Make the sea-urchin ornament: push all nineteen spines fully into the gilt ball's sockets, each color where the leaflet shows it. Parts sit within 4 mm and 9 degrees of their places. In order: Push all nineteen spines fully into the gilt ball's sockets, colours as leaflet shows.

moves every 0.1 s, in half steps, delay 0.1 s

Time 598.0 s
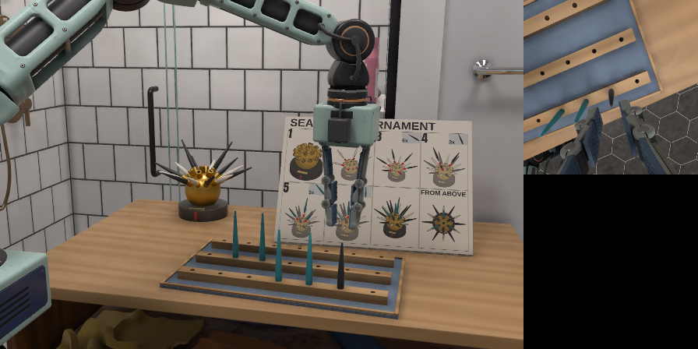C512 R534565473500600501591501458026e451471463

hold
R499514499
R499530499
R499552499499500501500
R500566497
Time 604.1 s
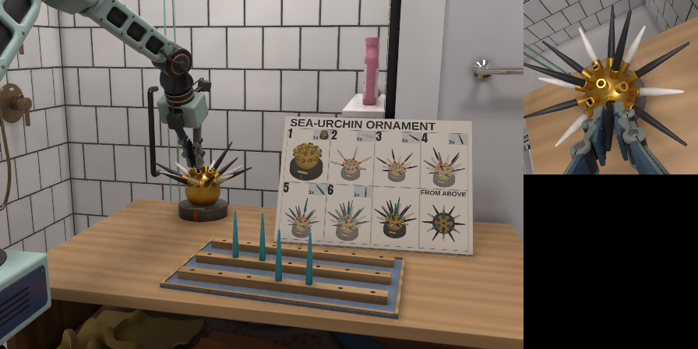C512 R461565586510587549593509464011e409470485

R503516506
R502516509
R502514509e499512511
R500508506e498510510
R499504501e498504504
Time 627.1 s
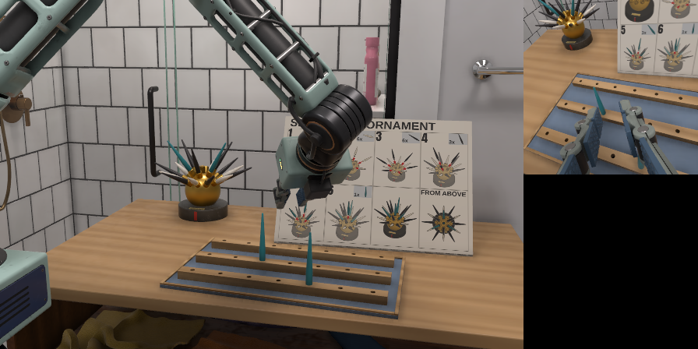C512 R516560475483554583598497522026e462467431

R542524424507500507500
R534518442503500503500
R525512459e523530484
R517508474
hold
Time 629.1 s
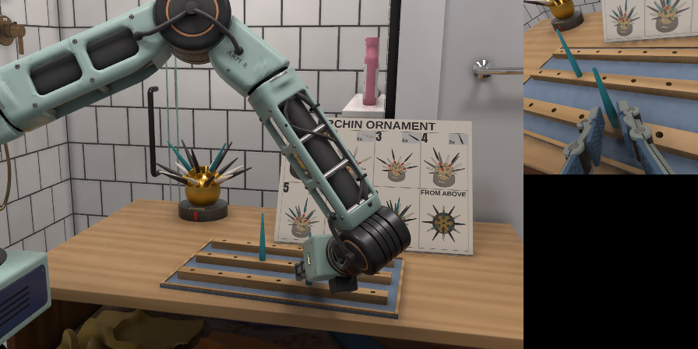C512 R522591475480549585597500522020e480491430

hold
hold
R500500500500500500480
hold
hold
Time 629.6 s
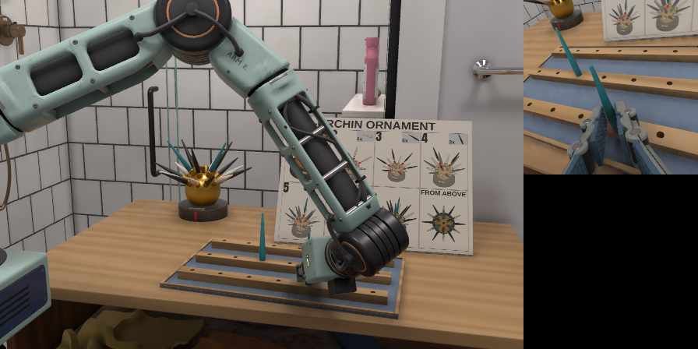C512 R522591475481549585598500522012e480491430

hold
hold
hold
R500486500
R500466500
R500444500
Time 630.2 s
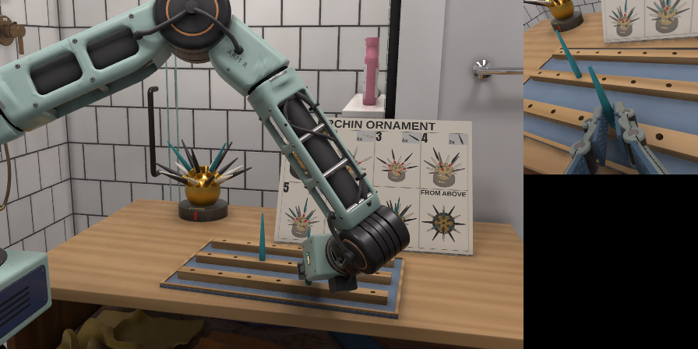C512 R522588475481549585598500522011e478489430

R498430504
R492418521
R484412542499500501500
R474418564496502501500
R469428579493504501500
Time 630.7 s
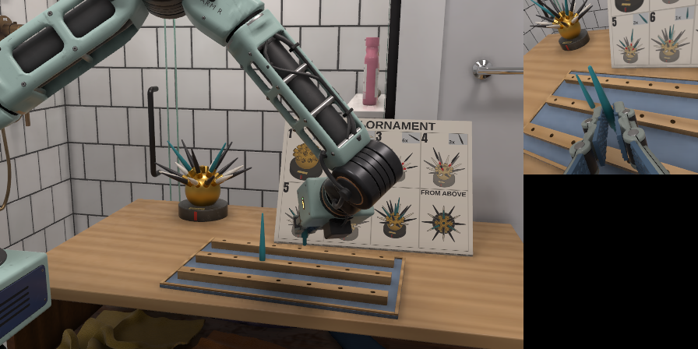C512 R518567483481551584598501521011e467473433

R466440587491506502500e431442543
R464446592489506502500
R461454594487508501500
R461458594487508501500
R461462594487510501500
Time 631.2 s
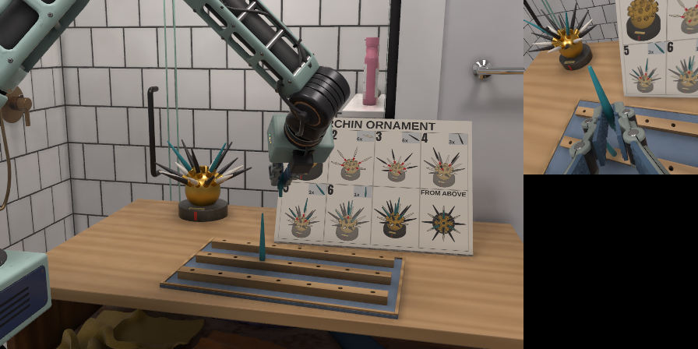C512 R508553507486560579599504514011e448459443

R462464596486510502500
R459466598487510501500
R458468600487510501500
R459470598487510501500
R461470600489510499500
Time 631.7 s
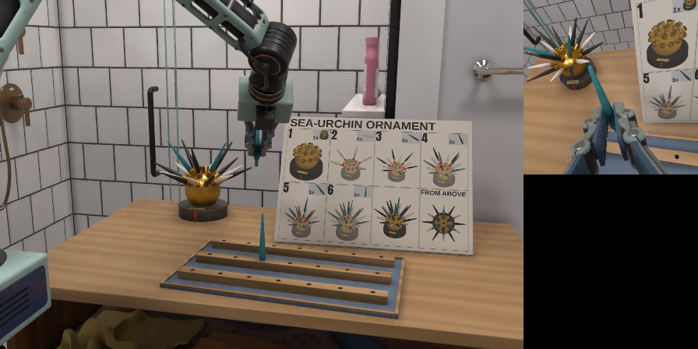C512 R496544534492570571600507504011e434453450

R459474598489510499500
R458478600489510499500
R458480603489512499500
R458484603489512499500
R459488601490512498500
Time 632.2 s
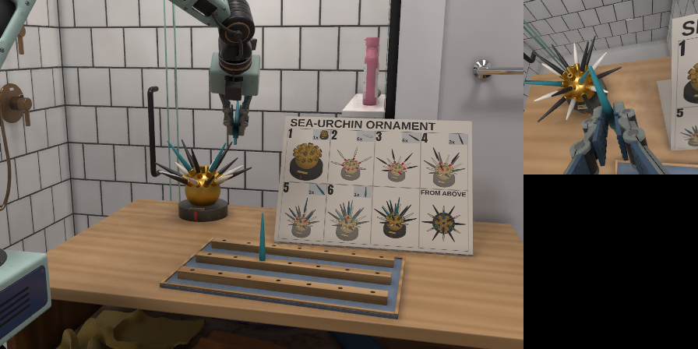C512 R485538561499578563600506494011e425455461

R458496603492512500500
R456504601492512500500e466542573
R456512601490512498500e466552579
R456524601490510498500
R464536597492510497500
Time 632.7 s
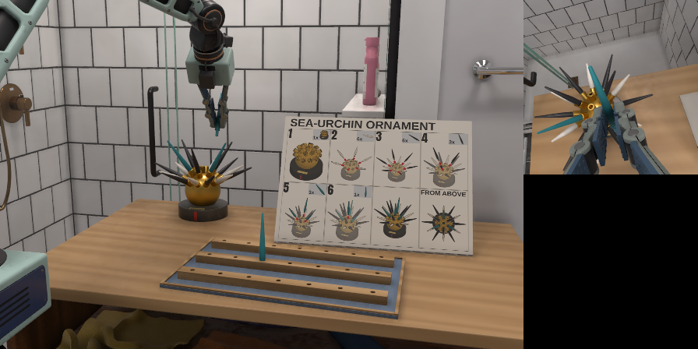C512 R473541588506584554598504483011e417468481

R470550592494510497500
R473558586496508498500
R484560569
R492560551
R500546533
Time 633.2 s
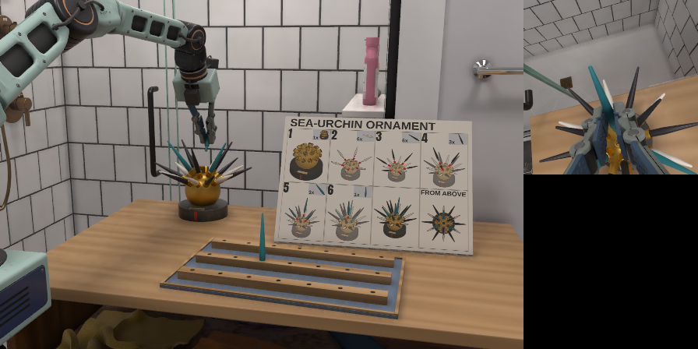C512 R467556608511587549597501477011e418491497

R505532520
R504518510
hold
hold
hold
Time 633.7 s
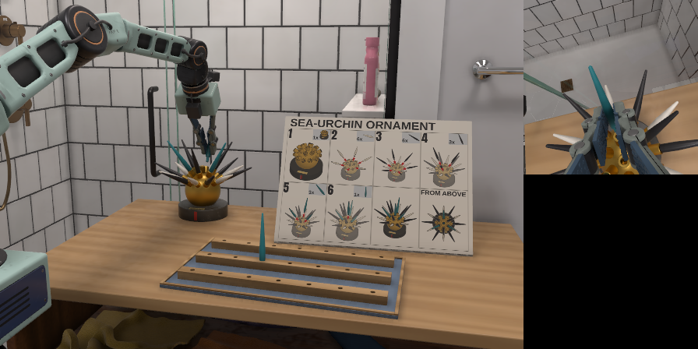C512 R467560611510586550597502477011e419495499

R499506496
R496512493497500500500
R495514491
R498514491
R499514493
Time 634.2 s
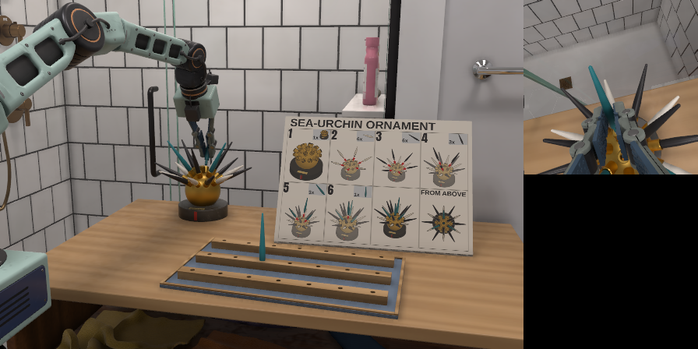C512 R467563610510587549597501477011e418494498

R499512493
hold
R500500497
hold
hold
R497508494
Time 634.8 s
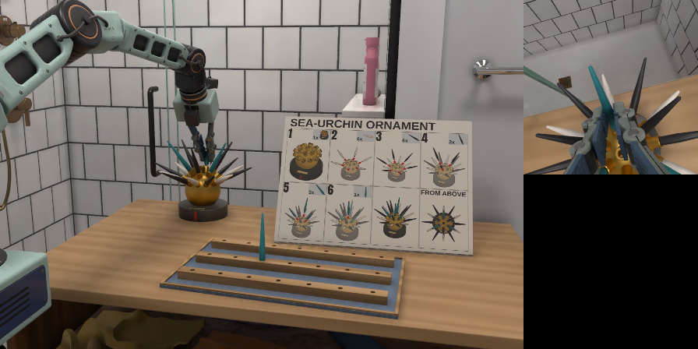C512 R467565609510586549597501477011e417493498

R498514489
R498512491
hold
hold
R499504496499500501510
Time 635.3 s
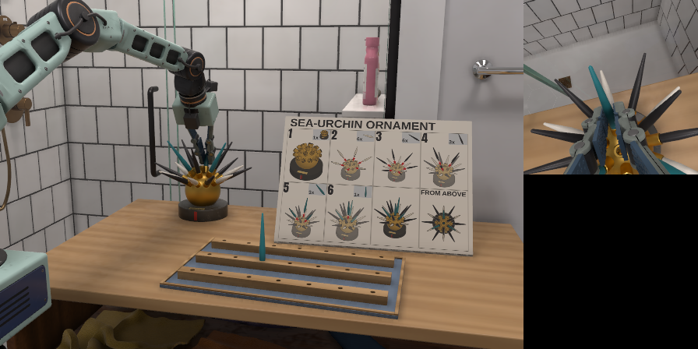C512 R466567608511586550597501477011e417492498

R499504496499500501509
hold
hold
R500492497
R498476491
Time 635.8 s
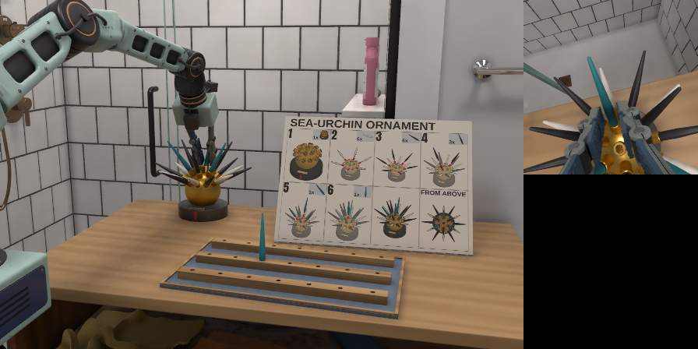C512 R466566607510587549597502477020e417491497

R495458483501500499506
R493444471
R495434456
R500428441e478430458
R508432425499496501500e484428447
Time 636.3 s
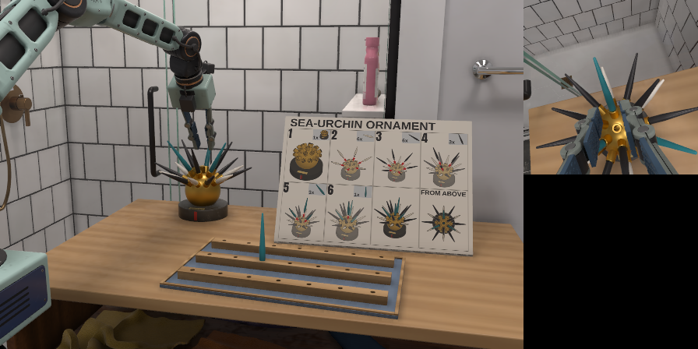C512 R465551597511586550597501477026e412476489

R517448412497490500500
R532466401497486500500
R538484396496486501500
R542500397496486501500
R541510399497486500500
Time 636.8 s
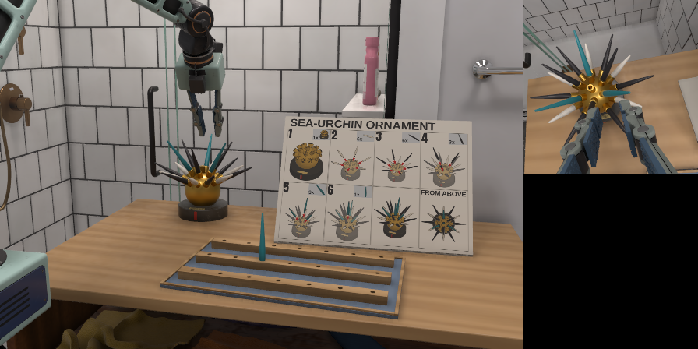C512 R473543571505587550599501489026e416459472

R541514399497486500500
R539520397497486500500
R541524399497484500500e525484462
R539526400499484501500e523490469
R539528400499486501500e527492470
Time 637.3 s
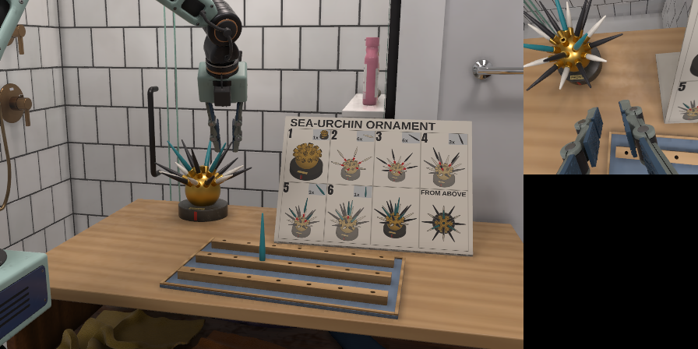C512 R484549544498587550600500503026e422453459

R539528400499486501500
R539530400497486500500
R539532403497486500500
R536532403500486500500
R538532401500488500500
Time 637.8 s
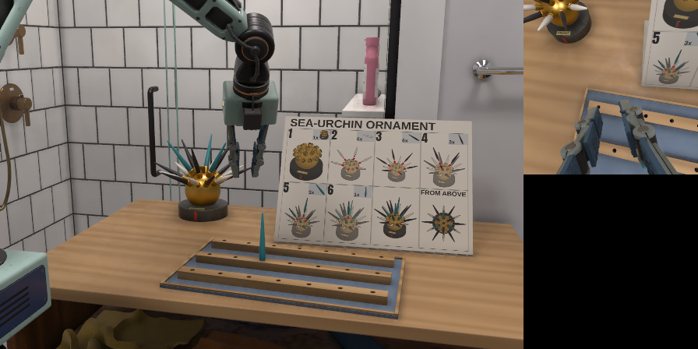C512 R495557517492587549599500516026e432453452

R533528411500490500500
R528526424
R523520442499496501500
R516514456
R513510472499500499500
